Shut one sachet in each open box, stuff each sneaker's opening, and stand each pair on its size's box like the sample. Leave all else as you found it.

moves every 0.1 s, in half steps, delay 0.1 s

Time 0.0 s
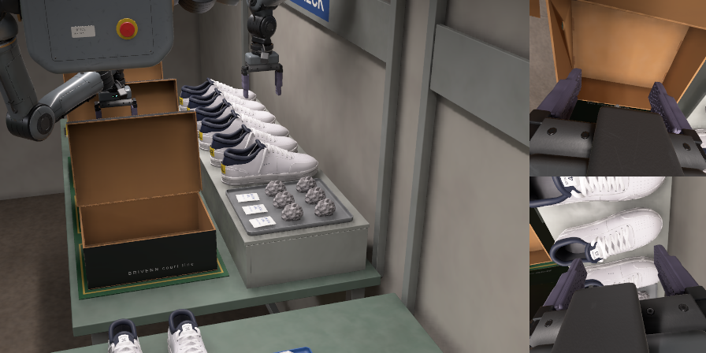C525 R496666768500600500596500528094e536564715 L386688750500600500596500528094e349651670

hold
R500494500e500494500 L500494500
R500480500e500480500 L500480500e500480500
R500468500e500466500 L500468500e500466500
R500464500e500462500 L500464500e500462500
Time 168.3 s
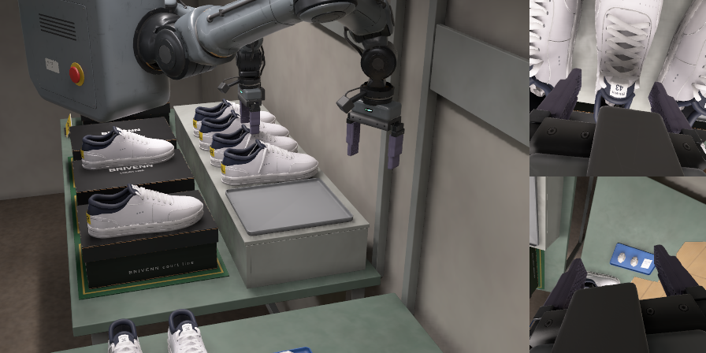C525 R556645589500600500573500431094e523545531 L488694758500600499532499405094e429598725

L504552502502498499467
L501528502
L500512500
L501504502
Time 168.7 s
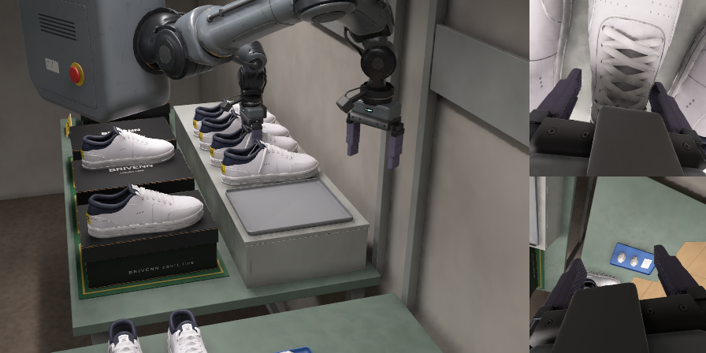C525 R556645589500600500573500431094e523545531 L488704758500600500532500405092e432604719

hold
hold
L498500501
hold
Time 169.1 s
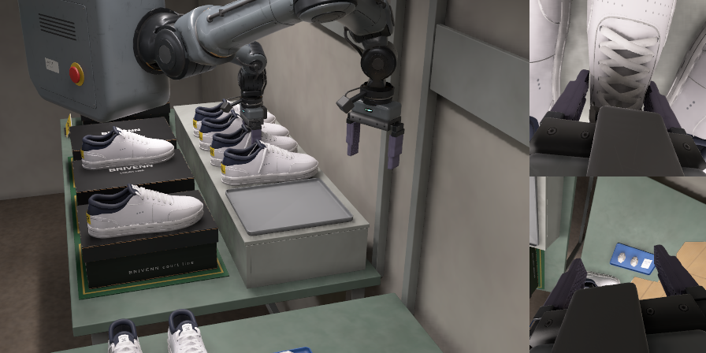C525 R556645589500600500573500431094e523545530 L488705758500600500532500405073e433604719

hold
L481482496
L462464489
L440458488500502500500
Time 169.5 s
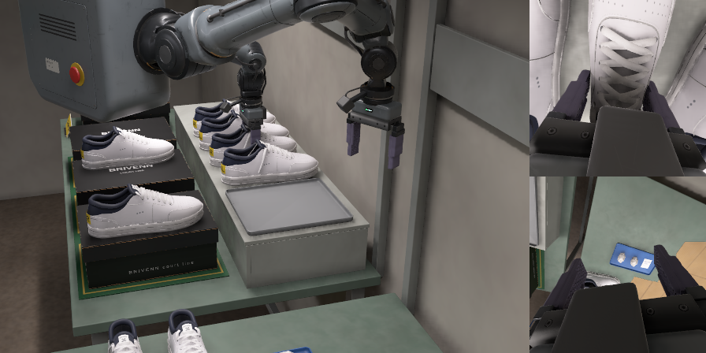C525 R556644589500600500573500431094e523545530 L485703757500600500533500405072e424600728

L421468477
L405482470e384478564
L401492471e386484549
L400498469e395490536
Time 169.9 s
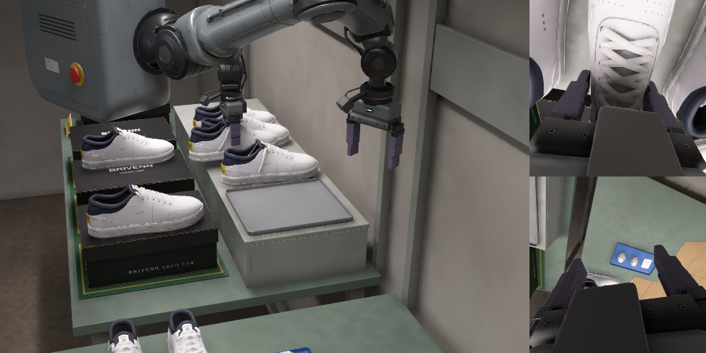C525 R556645589500600500573500431094e523545530 L467698752500600500532501405072e399596742

L400500469e397500525
L400500469e402502517
L400500469500502500500e400496511
L400500469e403496505
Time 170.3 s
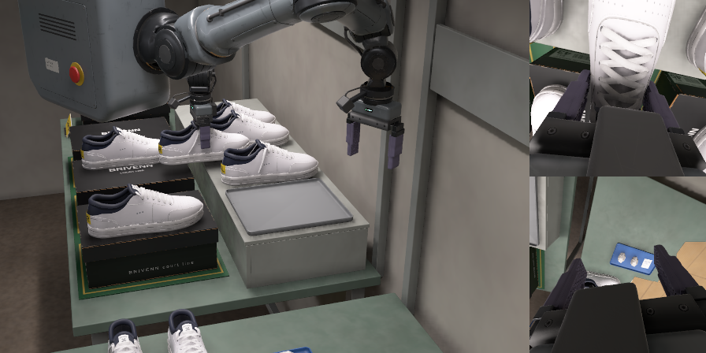C525 R556645589500600500573500431094e523545530 L445698745500600500531500405072e377595747

L398502470e405492499
L401502471
L401500471
L400500469
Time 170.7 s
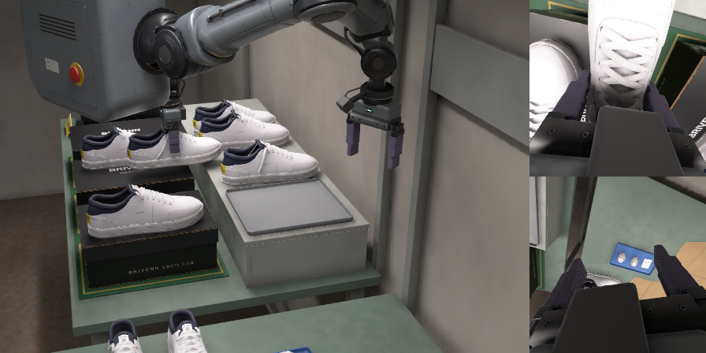C525 R556645589500600500573500431094e523545530 L422699739500600501531500405072e356594745

L400502469
L404510471
L413516475498502501500
L445526485
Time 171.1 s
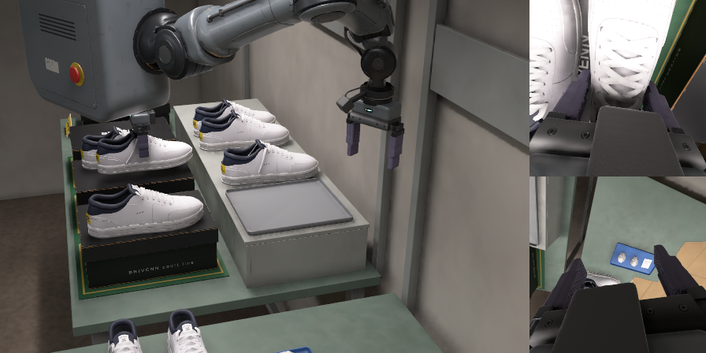C525 R556645589500600500573500431094e523545530 L401700732500600500531500405072e336593739

L483534496500500500522
L501524502
L502510499
hold
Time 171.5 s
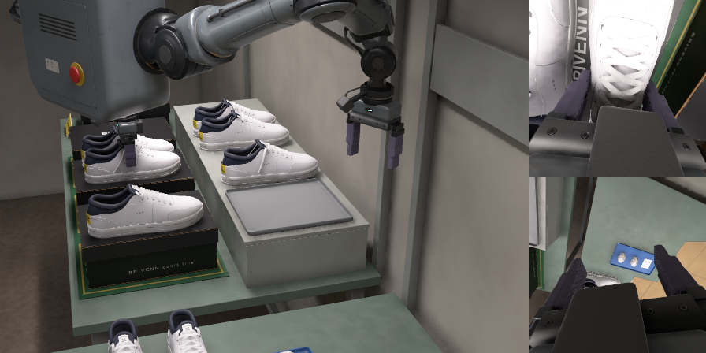C525 R556645589500600500573500431094e523545530 L396706731500600500530500405071e336594738

hold
hold
hold
hold
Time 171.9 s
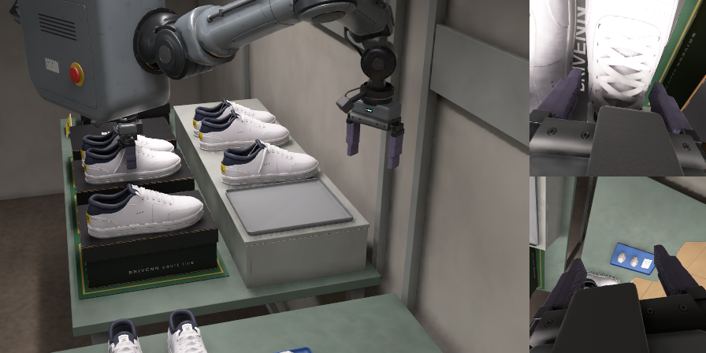C525 R556645589500600500573500431094e523545530 L396706730500600500530500405094e336594738

hold
L499470503
L501436502
L507412500e481466496
L522404498e497468502
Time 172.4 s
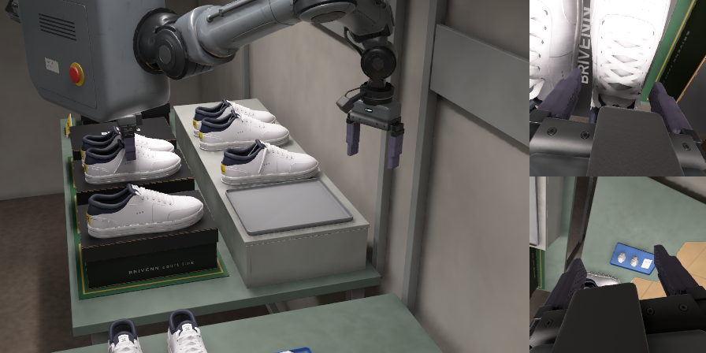C525 R556645589500600500573500431094e523545530 L397694731500600500530500405094e333590737

L546410497e524476516
L569424494500502500500e556482528
L590448493e590486537
L603472491e616478540
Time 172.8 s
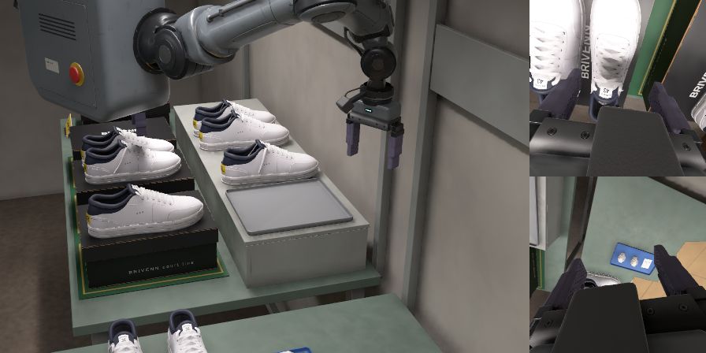C525 R556645589500600500573500431094e523545531 L411678730500600500529500404094e343585743

L610488490498502501500e624468535
L609496492e622476524
L609500492500502500500e616492514
L610500490e614486504
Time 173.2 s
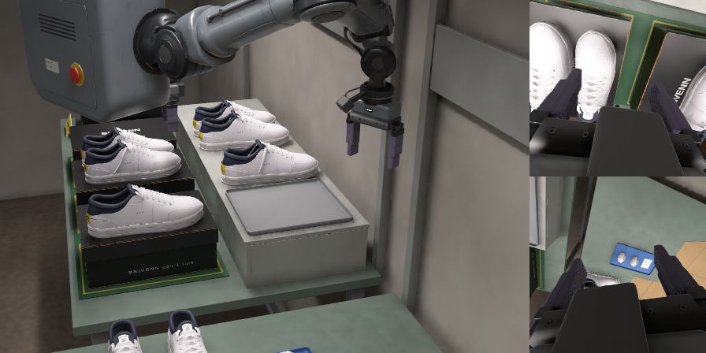C525 R556644589500600500573500431094e523545531 L435676728500600500528500404094e371581748

L610500490500502500500e614482494
L609500492e609490485
L608500491500502500500e601498481
L609498492e600498472
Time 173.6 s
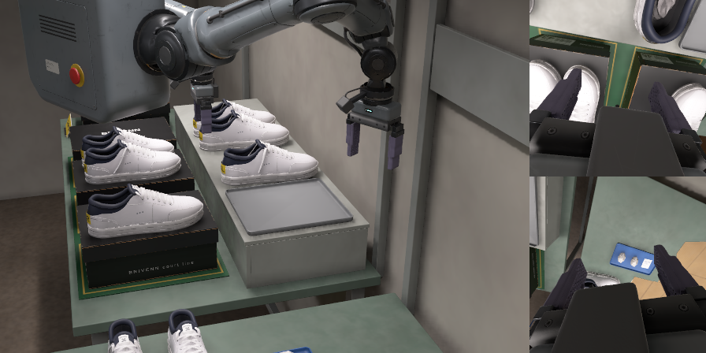C525 R556645589500600500573500431094e523545531 L459676726499600500527500404094e395579745

L611500491501502497500
L608504491
L604504493500502500500
L597508493
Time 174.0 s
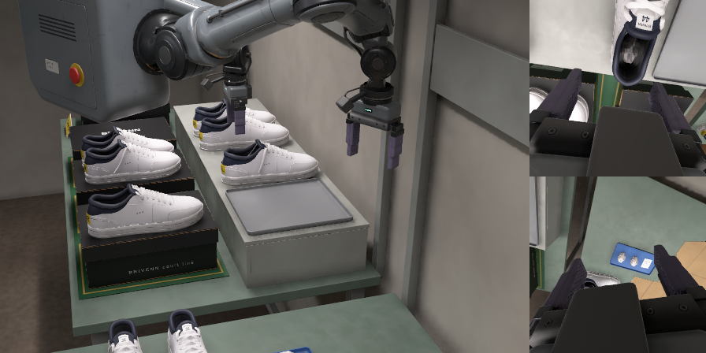C525 R556645589500600500573500431094e523545531 L483677724499600500526500403094e417580736

L572516494
L546522497
L521516499
L506504501
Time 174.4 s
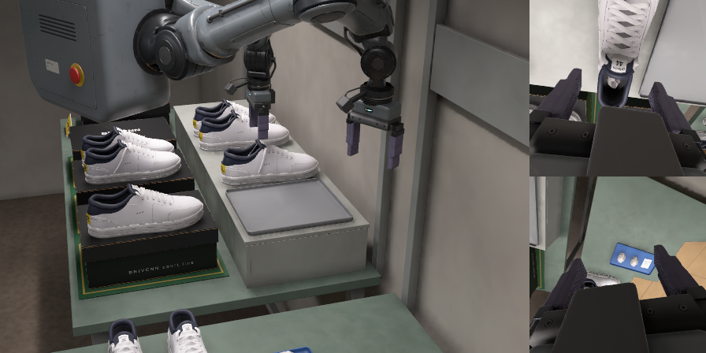C525 R556645589500600500573500431094e523545531 L495680723499600500525500403094e427584728

hold
hold
L511518502
L520540506
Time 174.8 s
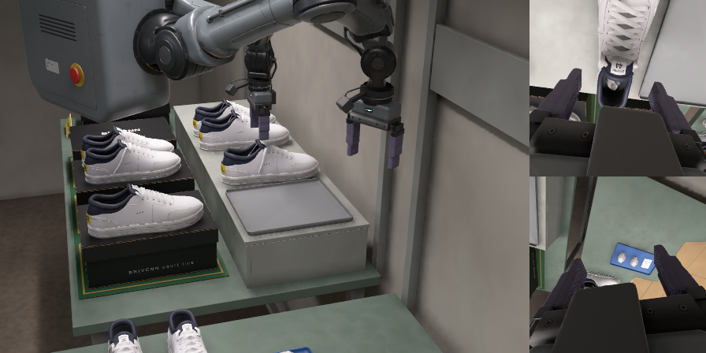C525 R556645590500600500573500431094e523545530 L496682724500600500526500403094e428585727

L523558507
L521568508e528540466
L514572503e522538467
L506568501
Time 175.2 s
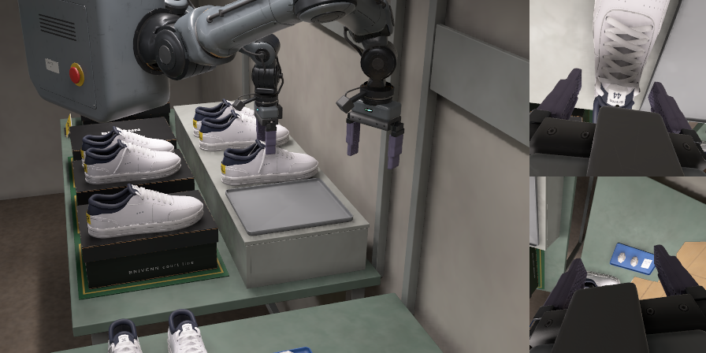C525 R556644589500600500573500431094e523545531 L500696725500600500525500403094e434593720

L500552500
L500532500502500499469
L501516502
L501508502
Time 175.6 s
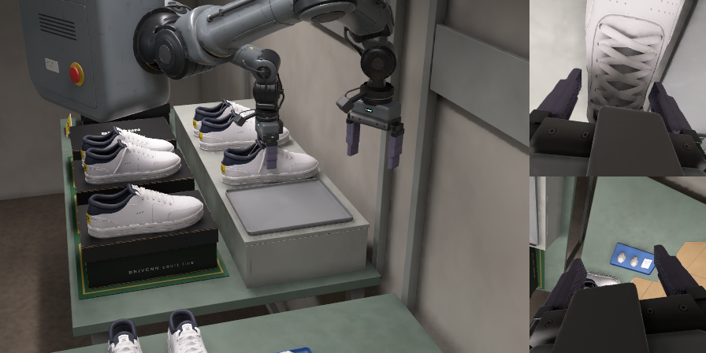C525 R556645589500600500573500431094e523545531 L500704725500600500525500403092e436599717

L500502500
hold
hold
hold
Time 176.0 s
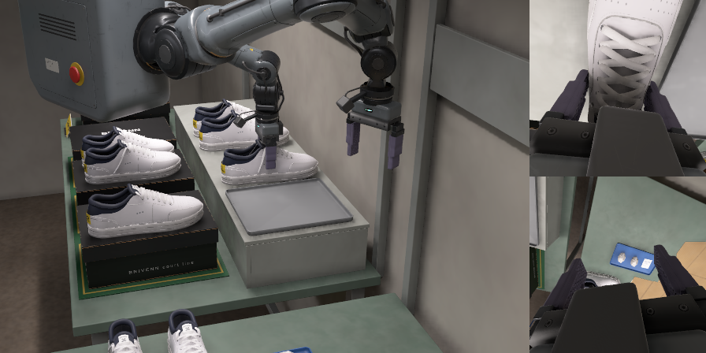C525 R556645589500600500573500431094e523545530 L500705725500600500525500403074e436599717

hold
hold
L500476500
L500448500
L502422503
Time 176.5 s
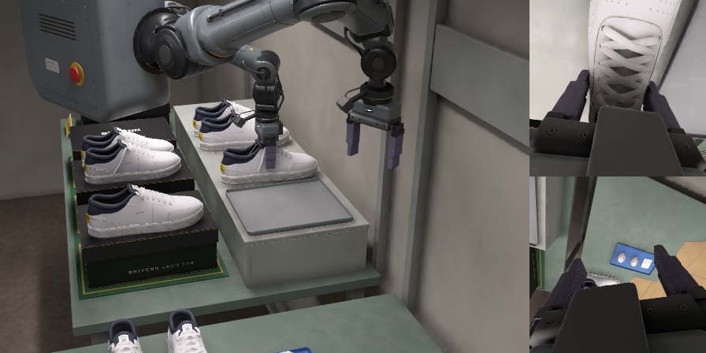C525 R556645589500600500573500431094e523545530 L500702724500600500526500403073e435596719

L501408502
L501404502
L503404501e489440516
L502408499e490438511
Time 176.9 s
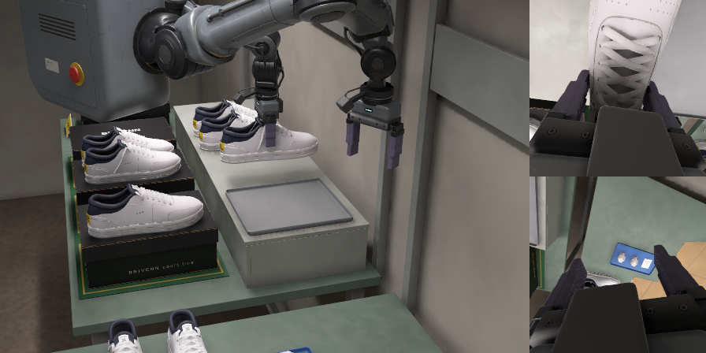C525 R556645589500600500573500431094e523545530 L500682725500600501526501403073e432584724

L500416500e492444505
L500436500e496448500
L500456500e496462500
L503474501e499480498
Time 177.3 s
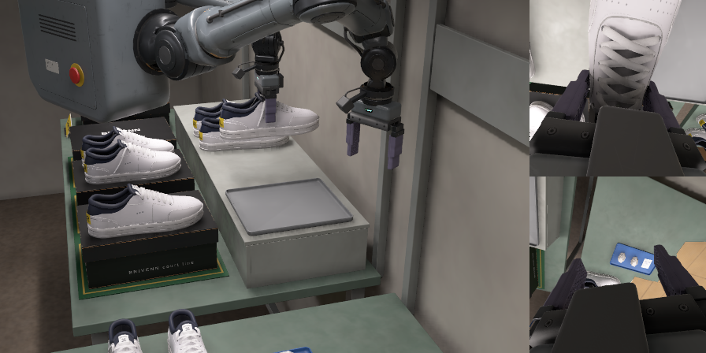C525 R556644589500600500573500431094e523545531 L500666725500600500526501403073e430573725

hold
L500498500
hold
B501501500
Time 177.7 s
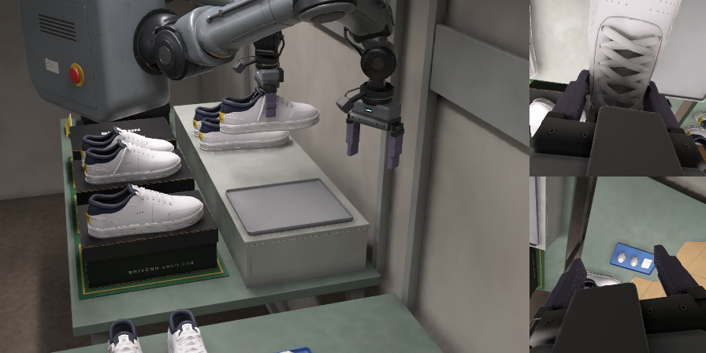C525 R556645589500600500573500431094e523545530 L500665725500600500526500403073e430572725

B503506500
B508515500
B515526500
B521535500
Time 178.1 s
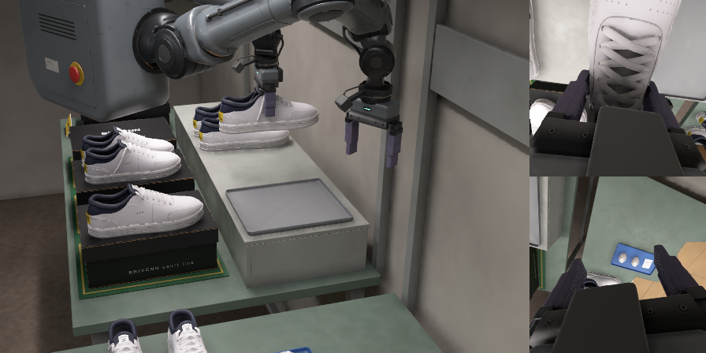C525 R555645594500600500573500431094e520545537 L498665729500600500525500403073e428572732

B525543500
B528549500
B530553500
B532555501
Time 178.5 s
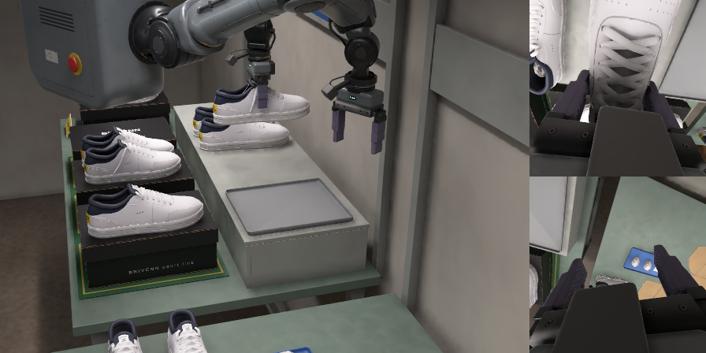C525 R548645616500600500573500431094e514545560 L492665751500600500526500403073e421572755

B532554501
B530551500
B527547500
B523541500
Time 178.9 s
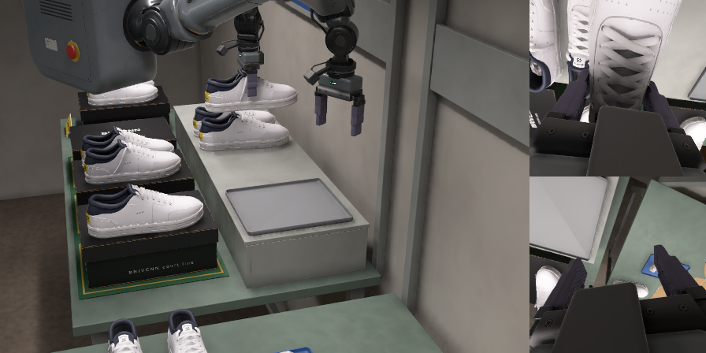C525 R541645642500600500573500431094e506545586 L484665778500600500526500403073e413572781

B518532500
B513522500
B507512500
hold
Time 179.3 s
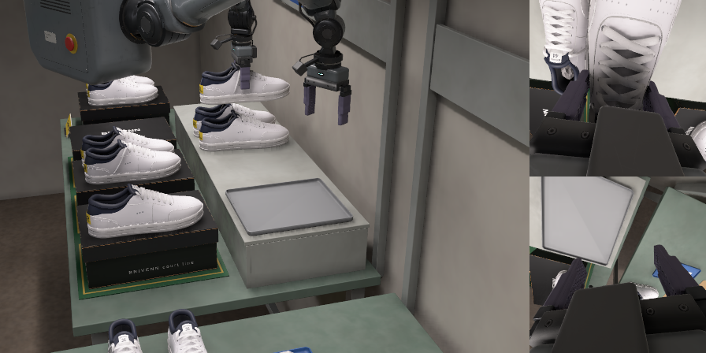C525 R536645657500600500573500431094e503545598 L480665792500600500526500403073e410572792

hold
hold
hold
hold
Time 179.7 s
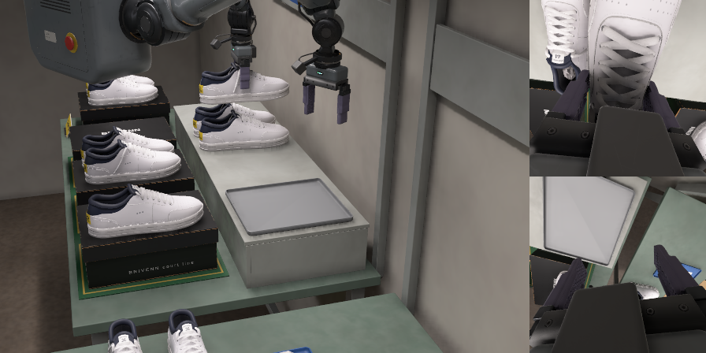C525 R536645657500600500573500431094e503545598 L480665792500600500526500403073e410572792

hold
L474498512
L444500524
L420502534
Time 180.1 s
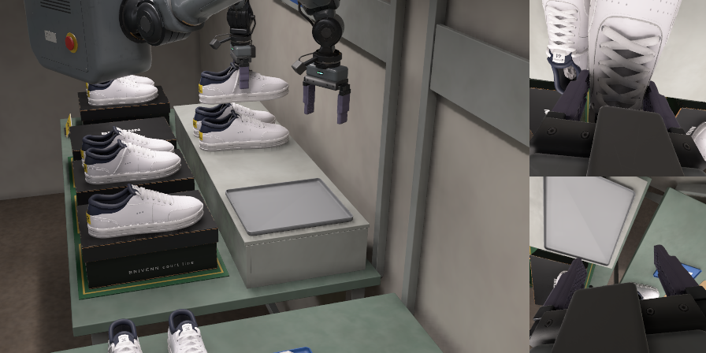C525 R537644657500600500573500431094e503545598 L476665794500600501526501403073e404572797

L409504536500498500500
L403504538e411492550
L403504538e413494541
L404504540e411496535
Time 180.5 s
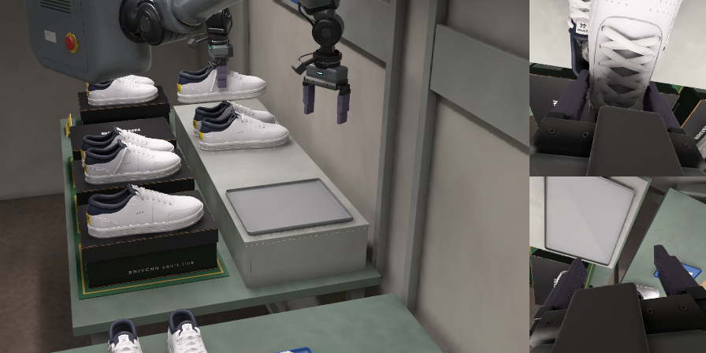C525 R536645657500600500573500431094e503545598 L456666802500600501526501404073e385571808

L403506538498498501500e409496529
L402504539e408496523
L403504541e405498518
L403504541500498500500e402502513
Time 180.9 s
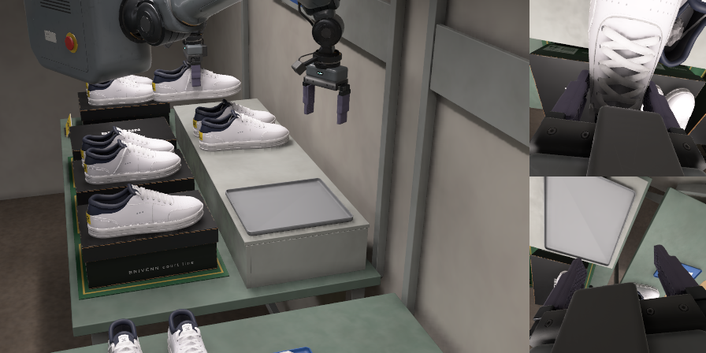C525 R536645657500600500573500431094e503545598 L434668810500600500527500404073e364571814

L403504538e404504506
L404504540e407502500
L404504540e409506494
L403504538500498500500e405508489
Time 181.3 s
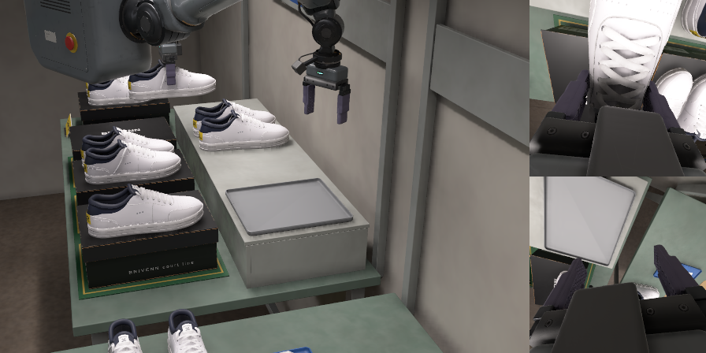C525 R536645657500600500573500431094e502545598 L412670819500600500528500404073e343572814

L402504539e407510484
L402504539e413512479
L403504541500498500500e420514475
L404508540e425514472
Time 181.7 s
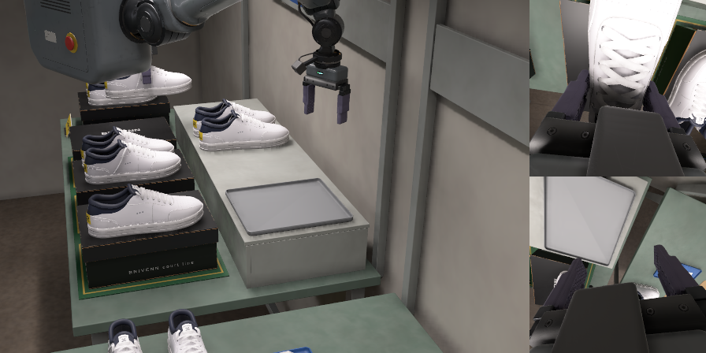C525 R536645657500600500573500431094e503545598 L391671827500600500528500404073e323574809

L406516538
L412532537500498500500
L422552531
L445572521
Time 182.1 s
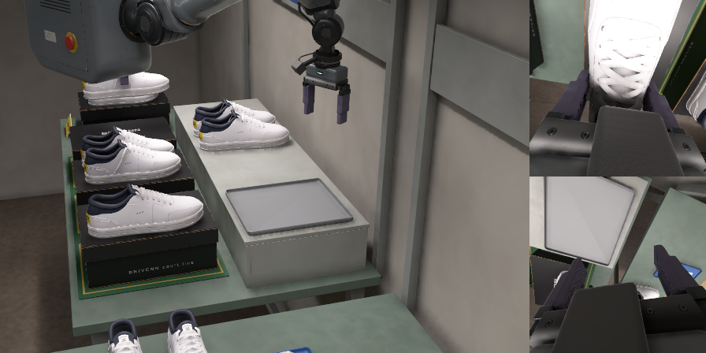C525 R536645657500600500573500431094e503545598 L370677835500600500530499405073e310579804

Re499500498 L470588512e507534503
L490594506
L498590501
L501566502
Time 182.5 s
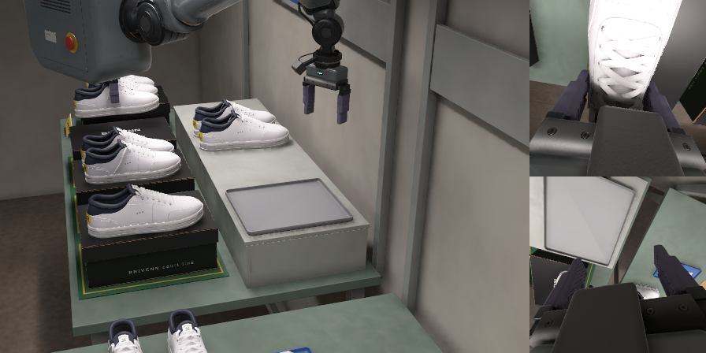C525 R536645657500600500573500431094e503545598 L364697838500600500530500405073e314586806

L502546499500500500521
L503524501
L503508501
hold
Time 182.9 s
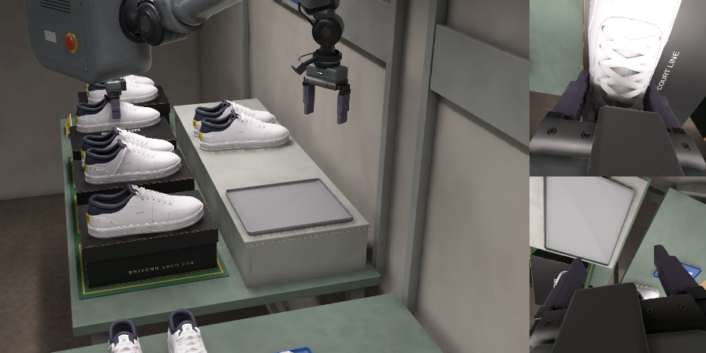C525 R536645657500600500573500431094e503545598 L364706838500600500530500405073e317588807

L500500500
hold
hold
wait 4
L501500497
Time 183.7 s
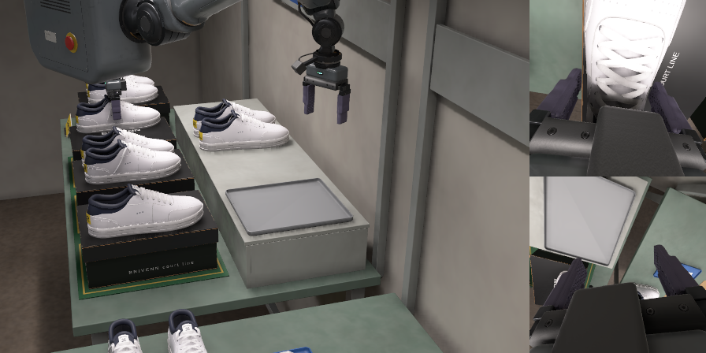C525 R536645657500600500573500431094e503545598 L364706838500600500530500405094e317588807

hold
hold
hold
L500472500
L500442500
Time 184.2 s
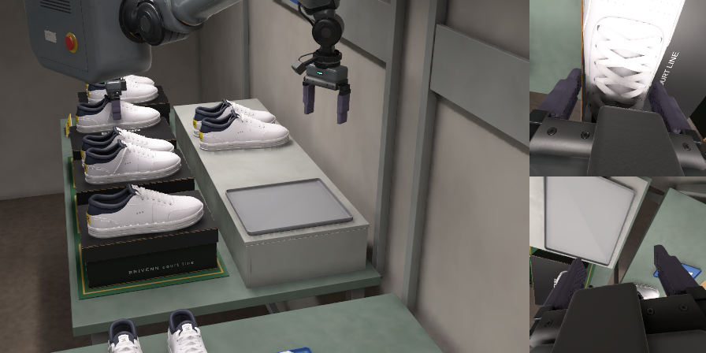C525 R536645657500600500573500431094e503545598 L364706837500600499530500405094e316588807

L506418501
L517408496
L536410494
L557422490
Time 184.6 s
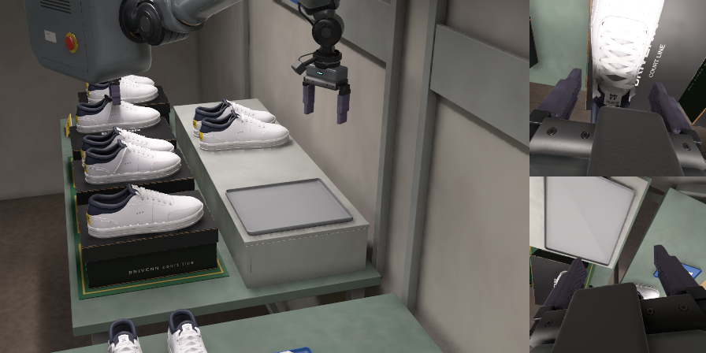C525 R536645657500600500573500431094e503545598 L367687837500600500530500405094e311583804

L579444486
L593466481
L600484482e580484532
L601496481
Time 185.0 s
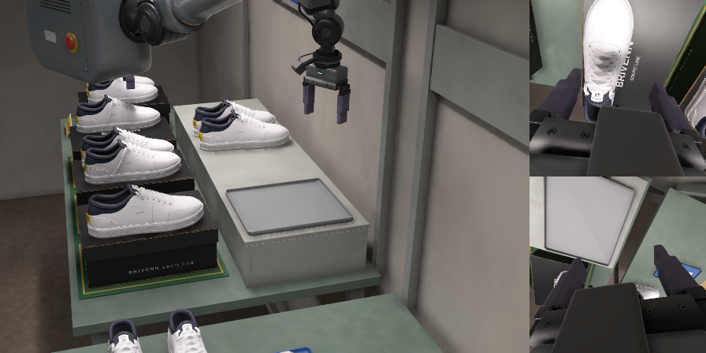C525 R536645657500600500573500431094e503545598 L385677833500600500530500405094e324580810

L602500482500502500500
L600502479
L601500481
L601500481
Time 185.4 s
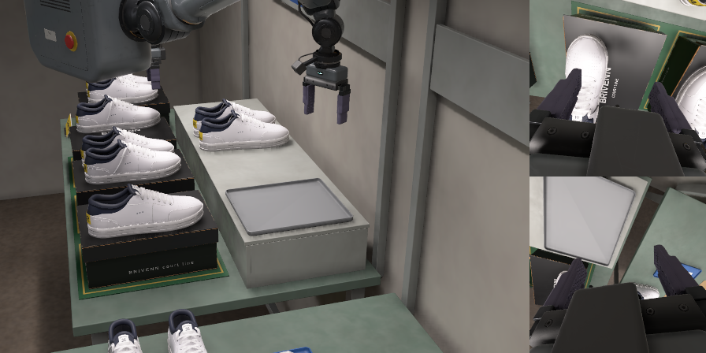C525 R536645657500600500573500431094e503545598 L407676829500600500529500404094e344580815

L601500481e595496504
L600500482
L601498483
L601498481500502500500
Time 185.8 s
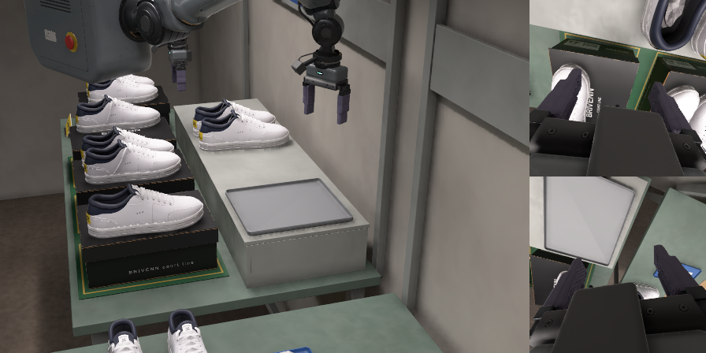C525 R536645657500600500573500431094e503545598 L430677825500600500529500404094e366580814

L601500481
L600504482
L597506481
L589508484
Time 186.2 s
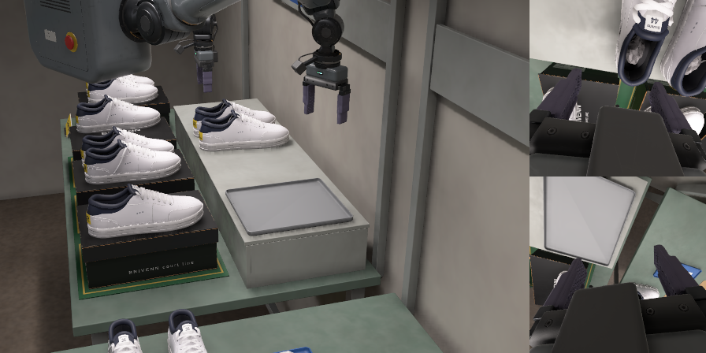C525 R536645657500600500573500431094e503545598 L452677821499600499528500404094e388583807

L565516487
L538522492
L516514499
L506504501
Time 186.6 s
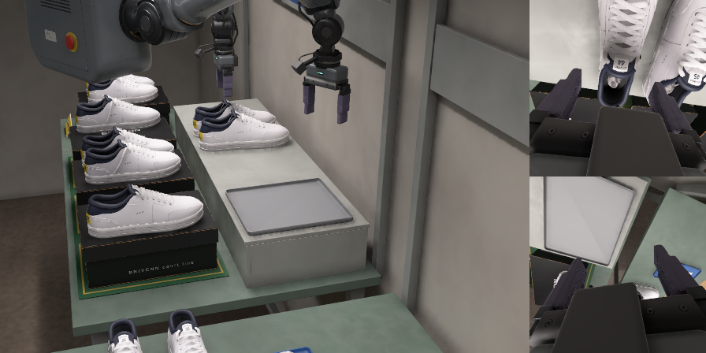C525 R536645657500600500573500431094e503545598 L465680819499600499528500404094e399586801

L500500500
hold
L501502502
L510518505
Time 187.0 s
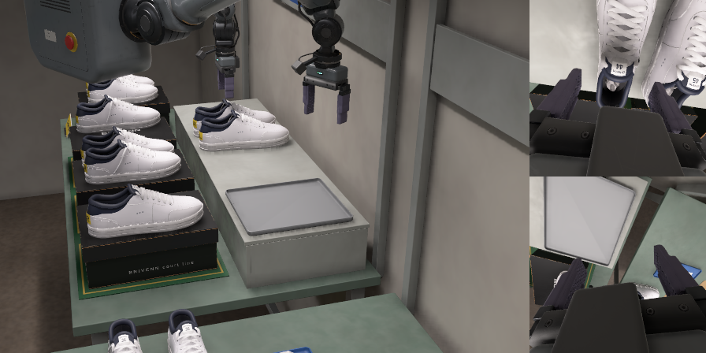C525 R536645657500600500573500431094e503545598 L465681819500600500528500404094e399586801

L519538507500498500500
L521556508
L520568509502498499500
L515572505
